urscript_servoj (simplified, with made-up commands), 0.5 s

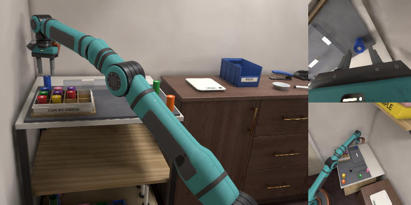R joints -22 49 30 0 100 60, 1001 386 101, 0 -1 -100, 61 79 -1, 50. Camera -419 592 481, 81 -47 -35, -48 -88 6
servoj([-0.3901, 0.8631, 0.5320, -0.0042, 1.7457, 1.0415])
rq_move(139)

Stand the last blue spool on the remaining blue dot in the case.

servoj([-0.3878, 0.8349, 0.6271, 0.0047, 1.6723, 1.0404])
